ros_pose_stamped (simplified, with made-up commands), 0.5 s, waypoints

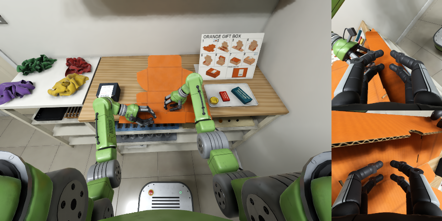R 584 -20 903, 4 47 -88, 5 88 47, 15, tips 18 -15 146, 18 15 147, -18 16 147, -18 -16 146. L 475 77 947, 3 -86 -50, -58 40 -71, 13, tips 18 15 147, 18 -15 147, -18 -13 146, -18 14 147. Base. Head 0 56. Camera 101 1 1573, 56 0 -83, 0 -100 0
right_pose: {position: {x: 0.5835, y: -0.0196, z: 0.9029}, orientation: {x: 0.028, y: 0.970, z: 0.242, w: 0.012}}
right_gripper: {position: 0.0148}
right_thumb: {thumb_x: 0.0183, thumb_y: -0.0153, thumb_z: 0.1456}
right_index: {index_x: 0.0184, index_y: 0.0155, index_z: 0.1470}
right_middle: {middle_x: -0.0184, middle_y: 0.0157, middle_z: 0.1468}
right_ring: {ring_x: -0.0184, ring_y: -0.0164, ring_z: 0.1464}
left_pose: {position: {x: 0.4751, y: 0.0769, z: 0.9467}, orientation: {x: 0.270, y: -0.824, z: 0.479, w: 0.138}}
left_gripper: {position: 0.0135}
left_thumb: {thumb_x: 0.0184, thumb_y: 0.0147, thumb_z: 0.1465}
left_index: {index_x: 0.0184, index_y: -0.0147, index_z: 0.1468}
left_middle: {middle_x: -0.0184, middle_y: -0.0126, middle_z: 0.1459}
left_ring: {ring_x: -0.0184, ring_y: 0.0143, ring_z: 0.1468}
base: {forward: 0.0000, left: 0.0000, turn_left: 0.000}
head: {pan: 0.001, tilt: 0.977}

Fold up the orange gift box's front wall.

right_pose: {position: {x: 0.5811, y: -0.0204, z: 0.8924}, orientation: {x: 0.028, y: 0.970, z: 0.241, w: 0.008}}
right_gripper: {position: 0.0311}
right_thumb: {thumb_x: 0.0193, thumb_y: -0.0311, thumb_z: 0.1508}
right_middle: {middle_x: -0.0184, middle_y: 0.0158, middle_z: 0.1467}
right_ring: {ring_x: -0.0184, ring_y: -0.0194, ring_z: 0.1484}
left_pose: {position: {x: 0.4375, y: 0.0892, z: 0.9408}, orientation: {x: 0.057, y: -0.841, z: 0.536, w: 0.047}}
left_gripper: {position: 0.0000}
left_thumb: {thumb_x: 0.0184, thumb_y: -0.0192, thumb_z: 0.1270}
left_index: {index_x: 0.0184, index_y: 0.0314, index_z: 0.1155}
left_middle: {middle_x: -0.0184, middle_y: 0.0306, middle_z: 0.1154}
left_ring: {ring_x: -0.0184, ring_y: -0.0317, ring_z: 0.1155}
base: {forward: 0.0000, left: 0.0001, turn_left: 0.000}
